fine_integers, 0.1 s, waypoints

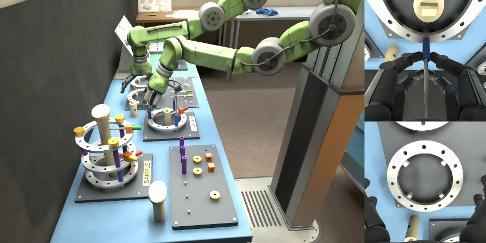R 624 -233 40, 0 -9 -100, -100 0 0, 126, tips 18 -95 132, 18 95 133, -18 94 134, -18 -96 133. L 602 -3 83, 49 2 -87, -1 100 2, 8, tips 18 13 146, 18 -10 146, -18 -5 146, -18 5 146. Base. Camera 524 857 564, -6 -84 -54, -100 8 0
62411,-23256,3968,21780,-21768,919,12610,1839,-9489,13207,1842,9506,13301,-1842,9400,13354,-1842,-9563,13283,60172,-292,8263,-63,26255,267,769,1819,1330,14592,1842,-1039,14571,-1842,-493,14616,-1842,546,14626,0,0,0

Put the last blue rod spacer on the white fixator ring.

62407,-23247,3995,21654,-21936,888,12610,1839,-9435,13184,1842,9483,13271,-1842,9524,13259,-1842,-9575,13261,60182,-279,8047,-56,26242,258,0,1832,56,14004,1742,739,13776,-1842,1486,13606,-1842,-1339,13599,-82,-6,0
